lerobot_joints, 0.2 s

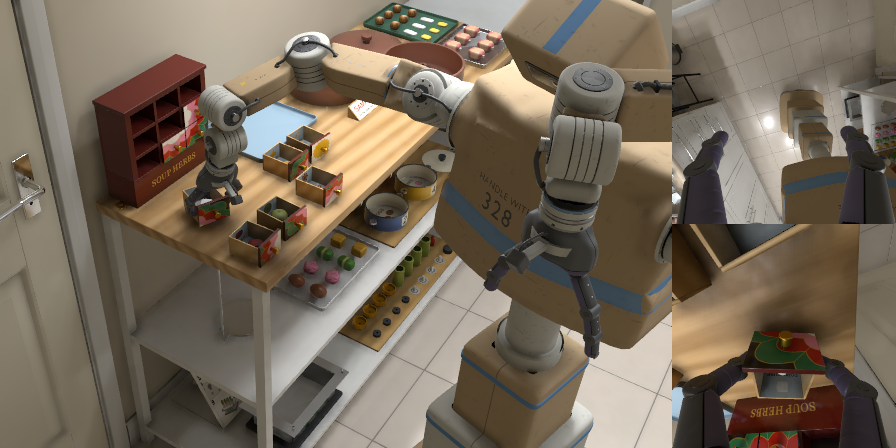R joints 32 85 -46 82 -76 -24 93, 241 -697 46, -5 -37 -93, 99 -13 0, 62, tips 0 -40 146, 0 39 146. L joints 162 -2 -147 78 -67 81 -124, 365 187 458, 0 0 -100, 0 -100 0, 126, tips 0 75 146, 0 -74 147. Torso joints 587. Base. Camera 1052 531 1158, -55 -56 -62, -73 68 4
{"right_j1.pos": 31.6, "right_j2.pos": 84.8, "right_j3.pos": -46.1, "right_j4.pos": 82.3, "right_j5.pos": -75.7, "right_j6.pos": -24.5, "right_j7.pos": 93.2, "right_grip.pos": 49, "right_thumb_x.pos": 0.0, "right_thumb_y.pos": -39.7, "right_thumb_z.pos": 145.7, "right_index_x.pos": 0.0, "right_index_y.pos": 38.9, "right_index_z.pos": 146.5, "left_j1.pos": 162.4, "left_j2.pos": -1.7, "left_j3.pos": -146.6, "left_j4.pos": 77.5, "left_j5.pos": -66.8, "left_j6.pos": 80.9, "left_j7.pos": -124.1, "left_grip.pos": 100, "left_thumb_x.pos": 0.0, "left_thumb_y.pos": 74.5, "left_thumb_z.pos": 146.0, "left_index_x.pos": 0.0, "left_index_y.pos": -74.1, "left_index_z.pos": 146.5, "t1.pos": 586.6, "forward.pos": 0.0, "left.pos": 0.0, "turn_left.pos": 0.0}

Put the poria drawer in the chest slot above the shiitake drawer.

{"right_j1.pos": 34.7, "right_j2.pos": 86.7, "right_j3.pos": -43.6, "right_j4.pos": 84.5, "right_j5.pos": -81.9, "right_j6.pos": -23.8, "right_j7.pos": 94.5, "right_grip.pos": 37, "right_thumb_x.pos": 0.0, "right_thumb_y.pos": -20.6, "right_thumb_z.pos": 142.0, "right_index_x.pos": 0.0, "right_index_y.pos": 11.8, "right_index_z.pos": 140.5, "left_j1.pos": 162.4, "left_j2.pos": -1.6, "left_j3.pos": -146.6, "left_j4.pos": 77.6, "left_j5.pos": -66.8, "left_j6.pos": 80.8, "left_j7.pos": -124.1, "left_grip.pos": 100, "left_thumb_x.pos": 0.0, "left_thumb_y.pos": 74.5, "left_thumb_z.pos": 146.0, "left_index_x.pos": 0.0, "left_index_y.pos": -74.1, "left_index_z.pos": 146.5, "t1.pos": 586.6, "forward.pos": -0.1, "left.pos": 0.0, "turn_left.pos": 0.0}
